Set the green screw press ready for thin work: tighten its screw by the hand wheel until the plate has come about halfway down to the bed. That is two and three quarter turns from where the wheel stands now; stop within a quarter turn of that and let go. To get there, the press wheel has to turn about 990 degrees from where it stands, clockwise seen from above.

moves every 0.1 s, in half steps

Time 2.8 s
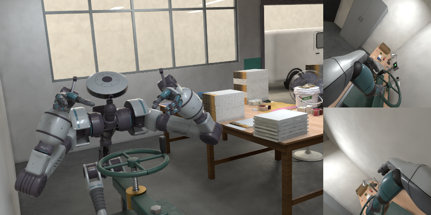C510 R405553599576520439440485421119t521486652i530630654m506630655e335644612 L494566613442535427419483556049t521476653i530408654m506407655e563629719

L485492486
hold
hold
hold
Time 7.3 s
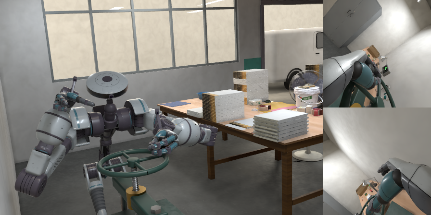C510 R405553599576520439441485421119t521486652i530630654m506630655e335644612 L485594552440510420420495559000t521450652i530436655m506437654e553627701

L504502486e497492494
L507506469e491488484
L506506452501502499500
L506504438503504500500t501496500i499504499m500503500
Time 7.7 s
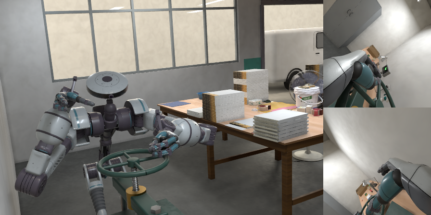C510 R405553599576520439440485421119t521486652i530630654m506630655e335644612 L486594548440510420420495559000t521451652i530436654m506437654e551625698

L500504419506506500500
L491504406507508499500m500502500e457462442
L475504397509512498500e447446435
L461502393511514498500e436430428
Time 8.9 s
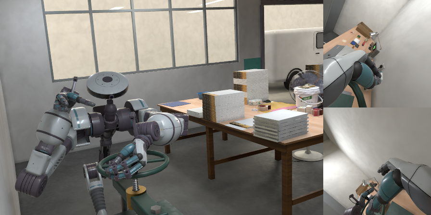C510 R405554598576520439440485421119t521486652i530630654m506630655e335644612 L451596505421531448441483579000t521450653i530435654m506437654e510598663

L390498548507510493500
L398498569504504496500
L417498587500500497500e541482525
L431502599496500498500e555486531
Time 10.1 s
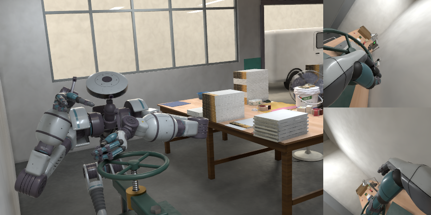C510 R405554598577520439441485421119t521486652i530630654m506630655e335644612 L430598561423521440437489577000t521450653i530434655m506439654e541612685

L593502575484480506500t501486496i499512496m500504498e554584570
L607502554486480505500t503473490i498519493m501507496e550582571
L619504528488480505500t504465485i498523490m501508495
L629504503493480504500t505465486i499521491e533562561
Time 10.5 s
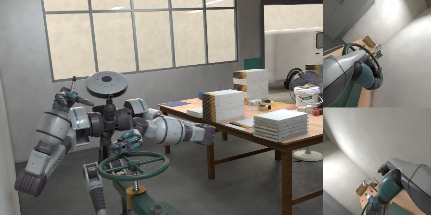C510 R404553599577519439441485421119t521486652i530630654m506630655e335644612 L448598574431513429428494569000t521454653i529439654m506444652e551626698

L628506475494482503500t504467486i500519491
L620508452497486503500
L604506434499490501500t505469487e513502518
L592502423499494501500e504492502
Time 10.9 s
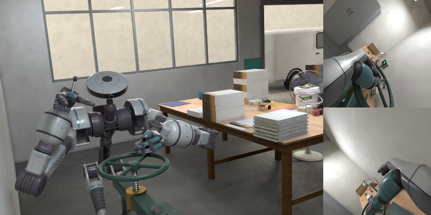C510 R405553599576520439441485421119t521486652i530630654m506630655e335644612 L472598566439511421421495561000t520451653i528439654m506443652e554632705

L577502410e492488485
L564504397501500501500e481480466
L546504386503502500500e470472452
L525504381504504499500i500518491e461462438
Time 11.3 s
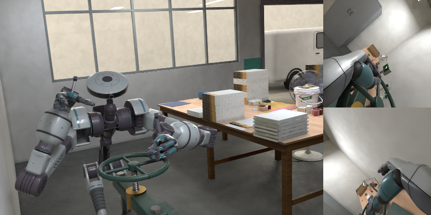C510 R405553599576520439440485421119t521486652i530630654m506630655e335644612 L484599550440510421420495560000t520451653i529439654m506443652e551628699

L501502381507508499500t504477491i500514494m500503499
L480504384511512498500t503484494i501509496m500501500
L462502389513514496500t501492497i501504498m499498501e434428423
L445500396514518495500t500499499i501499500m499496502e425414422
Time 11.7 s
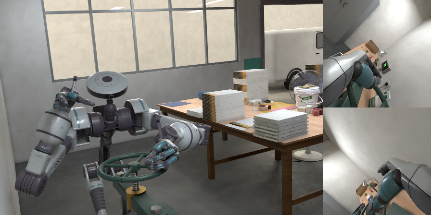C510 R405553599576520438440485421119t521486652i530630654m506630655e335643612 L482600524434516427425492566000t521450653i531438654m506442653e539618683

L426500408516518494500i500499500e417412424
L412498423517518492500t500499499m500498501e408424427
L400500442517518492500e407444435
L389502460517518492500i500499500m500498500e408462442
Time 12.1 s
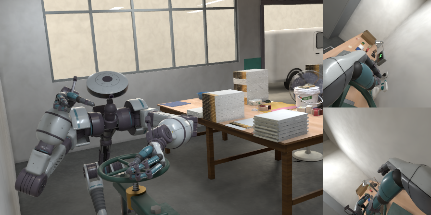C510 R405553599576520438440485421119t521486652i530630654m506630655e335644612 L466599508425526439435487575000t520451652i531437654m505439654e522603669

L379502482515516492500m500498500e423478459
L378500502512514492500e438480467
L396498518509510492500t502488496i499507497m501503498
L419498524507506493500t503477491i499515493m501507496
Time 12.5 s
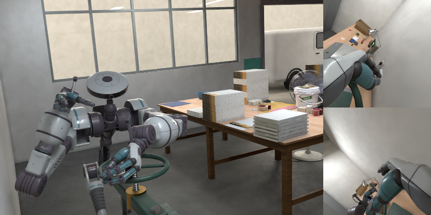C510 R405554598576520439440485421119t521486652i530630654m506630655e335644612 L444600507419533452444482581000t520450652i531436654m505437654e509599662

L454498520t503476490i499516493m501507496
Lt502484494i499510496m500504498
Lt501493497i498505498m500501499
Lt500501500i498500500m500499501
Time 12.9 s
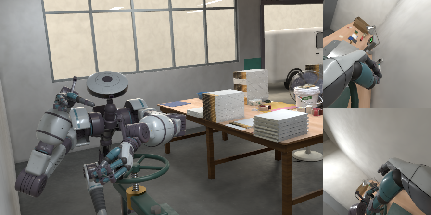C510 R405553599576520439441485421119t521486652i530630654m506630655e335644612 L438600509418535454446481582000t520446651i532437654m505438653e508599662

L491500505t500504501i499498501m500498501
L473500518500500497500
L451502535500502497500
L434502561501502499500e527486516
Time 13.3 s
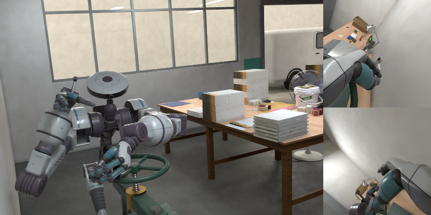C510 R405554598576520439441485421119t521486652i530630654m506630655e335644612 L434600512418535455447481583000t520450652i531435655m505436654e510598662

L429502582500500500500t502490496i499507497m501504498e540488521
L439502600496498501500t503479491i499515493m501507496e555498531
L455508609494496503500t504474489i498520491m501512495e565516536
L486506617490492506500t503483493i498514494m500509497e579536547
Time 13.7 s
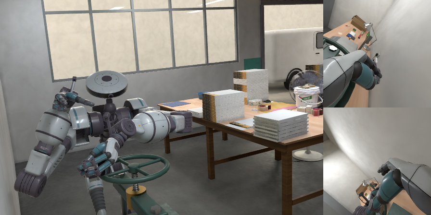C510 R405553598577520439441485421119t521486652i530630654m506630655e335644612 L422600527417535456448483583000t520446650i533437654m506438653e519597668

L506512621490490509500t502491497i500510497m500506499e579558550
L526500616485486510500t503498499i505505499m500502499e575562554
L535500614485486510500t500505501i500500501m500499500e575566560
L546504609484484509500e567570561
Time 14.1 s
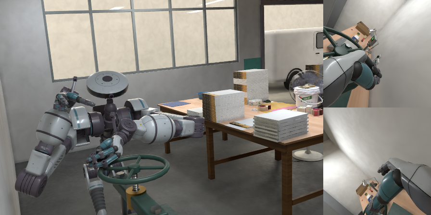C510 R405554598577520439441485421119t521486652i530630654m506630655e335644612 L425601552420526446441487580000t520448650i532434656m505439654e535608679

L561504598485482508500e566566565
L576500585485482508500t501497499i499508497m501502499e557578567
L589502573487482506500t503483494i498517493m501506497e551588570
L603502553488480505500t504469487i497522490m501509495e547576571
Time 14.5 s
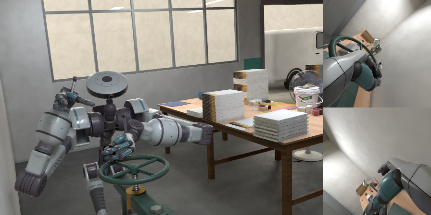C510 R405553599577520439441485421119t521486652i530630654m506630655e335644612 L439602570426517434433491573000t520453652i532436655m506440653e546623692

L614504529488480505500t504467487e536580567
L625504501490480504500t504467487i496513495
L626506479494484503500t505469487i494507497
L616506456496486501500i494508496m502506497e522510537
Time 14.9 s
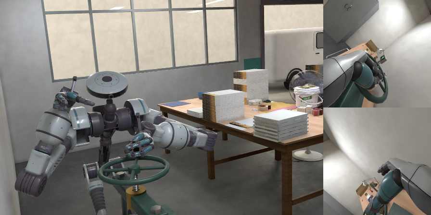C510 R405553599577520439441485421119t521486652i530630654m506630655e335644612 L461602572436511424423494564000t519446651i533441653m504441653e553635704

L601504442497490500500t505476490i496515493e514496519
L588504427499492501500t506476490i498518491e504492502
L581504414e494488487
L565504399e483482469
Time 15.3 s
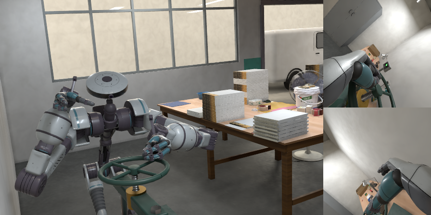C510 R405553599576520439441485421119t521486652i530630654m506630655e335644612 L477602561440510420420495559000t517447651i528440654m505439654e553633704

L550506391503502500500m501509495e474476456
L528506387506504497500e465468443
L508502386507508499500t506482493i501513494m501507497e456456432
L484502386510512499500t505489496i502508497m501504499e446442425
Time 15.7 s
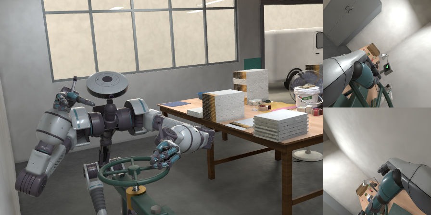C510 R405553599576520439440485421119t521486652i530630654m506630655e335644612 L485603539439512422421494561000t517446651i529439654m505439654e546627693

L471502389511514498500t504497498i501503499m500501500e441430424
L453502397513516496500t502504501i500498501m500499501e433420425
L435502406516516494500t501504500i499498500m499498500e422414425
L417500419517518492500i500498500e415416429
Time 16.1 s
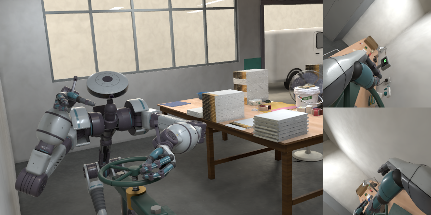C510 R405553599576520438440485421119t521486652i530630654m506630655e335643612 L477603516430519431429490569000t519448651i532439654m505438655e533612677

L406500434517518492500e410426433
L394502453517518492500i500498500m500497500
L386500471515518492500m501498500
L380502495513516491500t501496499i500502499m501501499
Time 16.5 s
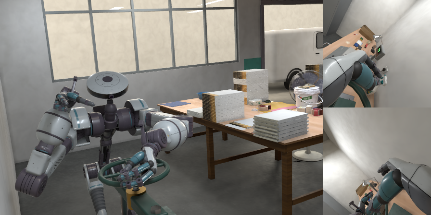C510 R405554598576520439440485421119t521486652i530630654m506630655e335644612 L457604506422529445439484578000t519450651i531436654m504435654e516602665

L382502514512512492500t503485494i500509496m501506497e454478479
L386500535507510493500t504475489i499516492m501509495e478476490
L393498555506506495500t503482493i499512495m501506497e501476504
L408498577502502496500t501492497i497505499m501503499e523482511
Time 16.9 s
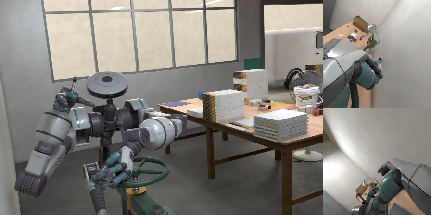C510 R405554598576520439441485421119t521486652i530630654m506630655e335644612 L435605511418535455447481583000t520441648i536443651m505438653e510599663

L423498590499500499500t500503501i496496502m501501500e541486522
L442506600497498500500t500509503i498494503m500499501e555500531
L456508607494496503500t500509503i499497502m500502501e562518536
L486508617491492505500i500499501e574542544
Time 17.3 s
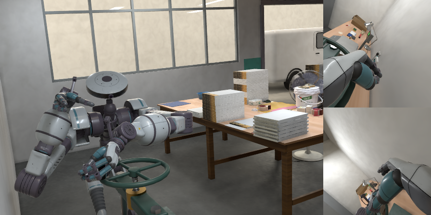C510 R404554598577520439441485421119t521486652i530630654m506630655e335644612 L421604529418535455447483583000t520447650i533433656m505436655e520598668

L507510622490490509500i499505499e581564551
L529506619487486512500t500491497i498512496m500504498e580576557
L536502613485486510500t501480492i497517493m501507496e570576558
L548500605484484509500t502475489i497520491m501509495e567572563
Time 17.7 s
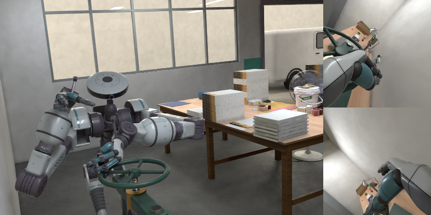C510 R405553598577520439441485421119t521486652i530630654m506630655e335644612 L425606552420526446441487580000t519447650i533438655m505439654e535610679

L558502598484482509500t503477489e566572567
L570502582485484508500t505477490e552586564
L574504562488486508500i504521491m502509495e539584559
L564504542491486505500t508477491e528560547
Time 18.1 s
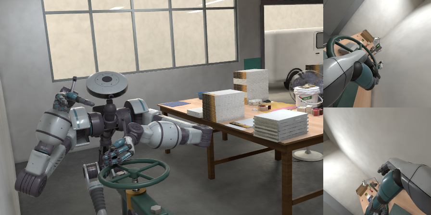C510 R405553599577520439441485421119t521486652i530630654m506630655e335644612 L435605567425518437434491575000t516446650i525437654m504439654e545625691

L552502526493490504500e519548537
L532502512496494501500i503521490e507536520
Lt507476491e504518510
L510500502
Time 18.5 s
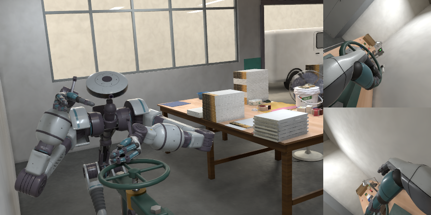C510 R405553599577520439441485421119t521486652i530630654m506630655e335644612 L443606572429515431430493571000t517446650i529439654m504439654e547632696

Li499518492m503509495
L510500499t504482493i499514494m502507496
L505500493t501494498i499505498m500502499
L498498489t499501500i499501500m499500500
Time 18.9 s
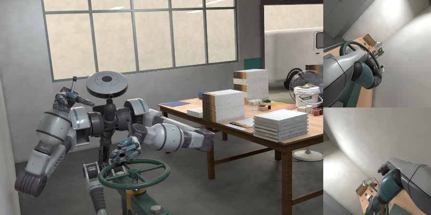C510 R405553599576520439441485421119t521486652i530630654m506630655e335644612 L443606572429515431430493571000t519446651i532438654m505439655e547632695

L494496484i499500500
L491492484t500501500i499500499m500500499
L494482490t500501500i499500499m500499499
L497470500499500501500t500503499i500494500m499497499e499482493
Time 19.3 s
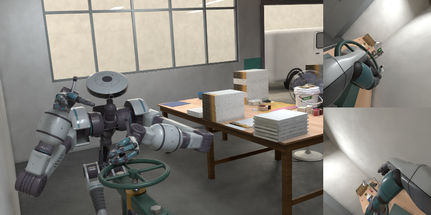C510 R405554598576520439440485421119t521486652i530630654m506630655e335644612 L441604569429515431430493571000t517448651i530438654m504437655e545632692

L500452506497500500500t501508501i500490501m499491501e503470495
L500436508497500500500t503514502i500486501m500489500e505460493
L498416515494500500500t503516503i500483501m502486500e506450495
L499406525494500500500t502516502i500487500m502486500e509446498
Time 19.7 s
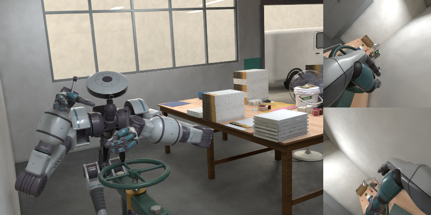C510 R405553599576520439441485421119t521486652i530630654m506630655e335644612 L441591570429512431430494571015t520461652i530424656m504426654e545624691

L499400538494500500500t501515501i500489499m502487500e510444502
L500406548494500500500t501514500i500490499m501488500e511446506
L498420552t501513500i500489499m500489500e511452509
L499438549497500500500t501512500i500489500m500489500e513464512
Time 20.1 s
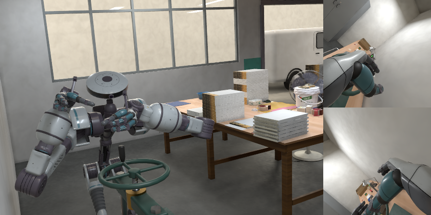C510 R405553599577520439441485421119t521486652i530630654m506630655e335644612 L441573578429510430430497571044t521476653i530412655m506411654e548613692

L499456541497502500500t500512500i500489500m500489500
L500472530497502500500t500511500i500489500m500489500
L499486517t500511500i500489500m500489500
Lt500511500i500489500m500489500
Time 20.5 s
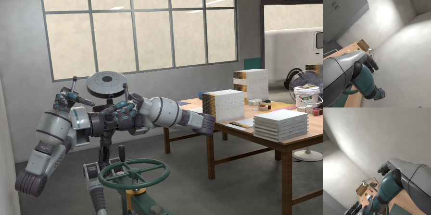C510 R405553599576520439441485421119t521486652i530630654m506630655e335644612 L441565587429509430430498571076t521492653i530396655m505396655e549609694

L499500499500500500500t500512500i500489500m500489500
Lt500512500i500489500m500489500
L500500500t500511500i500489500m500489500
Lt500510499i500489500m500489500
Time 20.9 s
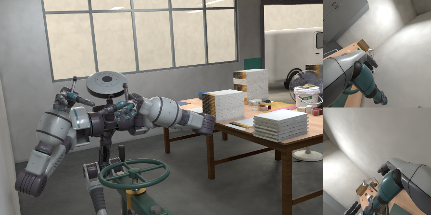C510 R405553599576520439441485421119t521486652i530630654m506630655e335644612 L441565586429509430430498571102t521505654i530383655m505383655e549609694

Li500490499m500489500
Lt500504499i500493499m500492500
hold
hold
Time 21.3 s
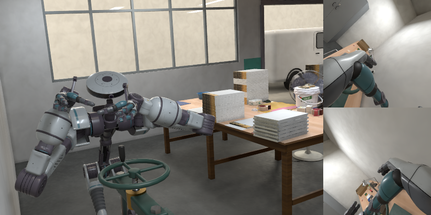C510 R405553599576520439441485421119t521486652i530630654m506630655e335644612 L441565586429509430430498571119t521514652i530371654m505371655e549609694

hold
hold
hold
hold
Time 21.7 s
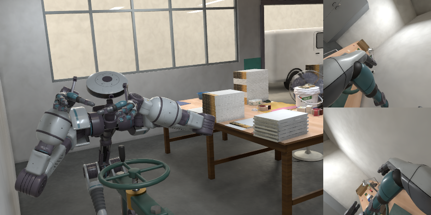C510 R405553599576520439441485421119t521486652i530630654m506630655e335644612 L441565586429509430430498571119t521514652i530372654m505370655e549609694

hold
hold
hold
hold
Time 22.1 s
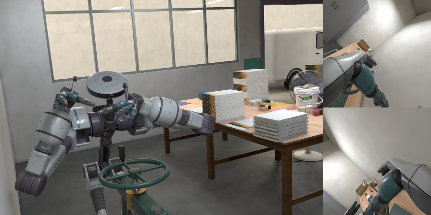C510 R405553599576520439441485421119t521486652i530630654m506630655e335644612 L441565586429509430430498571119t521514652i530372654m505370655e549609694

done
